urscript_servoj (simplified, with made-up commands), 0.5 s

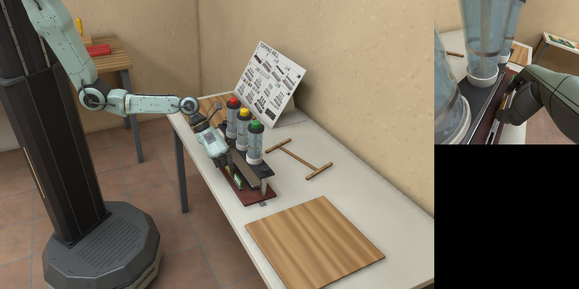R joints -31 10 79 -29 -60 80, 614 244 56, 17 29 -94, 83 -56 -2, 30, tips 20 22 149, 19 87 150, 8 54 76, -13 52 68. Torso joints 752. Base. Camera 1184 -657 898, -46 67 -58, 83 55 -2
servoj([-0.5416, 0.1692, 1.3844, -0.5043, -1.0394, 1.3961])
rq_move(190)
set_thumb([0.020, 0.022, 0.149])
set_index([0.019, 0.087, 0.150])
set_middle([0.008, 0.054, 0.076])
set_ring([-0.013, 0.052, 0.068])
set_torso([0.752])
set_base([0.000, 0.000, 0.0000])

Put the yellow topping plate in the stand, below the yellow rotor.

servoj([-0.5492, 0.1592, 1.3628, -0.5344, -0.9945, 1.4361])
rq_move(223)
set_thumb([0.021, 0.041, 0.146])
set_index([0.022, 0.072, 0.147])
set_base([0.000, 0.000, -0.0004])
